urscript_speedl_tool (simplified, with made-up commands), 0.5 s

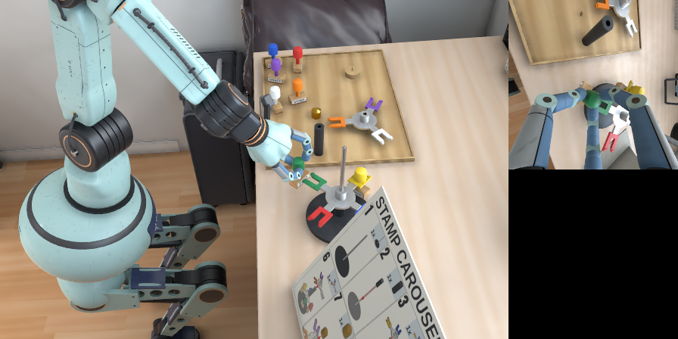R 31 803 737, 51 83 23, 73 -28 -63, 22, tips 0 -21 146, 16 9 146, -16 9 146. Base. Camera 1644, -5 74 67, 100 7 0

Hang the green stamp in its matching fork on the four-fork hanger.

speedl(in_tool([-0.010, 0.041, 0.013, 0.06, -0.04, 0.02]), a=5)
rq_move(241)
set_thumb([0.000, 0.000, 0.000])
set_index([0.000, 0.000, 0.000])
set_middle([0.000, 0.000, 0.000])
set_base([0.000, 0.000, 0.000])
